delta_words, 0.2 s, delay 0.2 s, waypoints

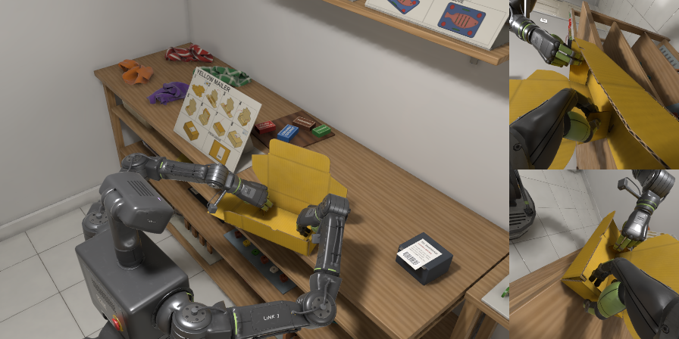R 185 1127 1115, 29 93 23, -83 12 54, 34, tips 15 22 124, 24 73 126, 6 71 126, -10 40 66, -21 38 59. L 24 1140 1273, 35 77 53, -85 2 53, 0, tips 18 -45 121, 23 -58 125, 7 -53 123, -10 -43 56, -22 -42 51. Base. Camera 2022, 0 61 79, 100 0 0

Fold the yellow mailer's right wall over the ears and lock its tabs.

R right 2 down 10 away 2 tipnear 1 tipright 2 close 5t500504500i499498500m500499500r500500500l500501501 L left 1 down 9 tipleft 1t502473485i498517493m498513493r500500500l501501501 B500500500
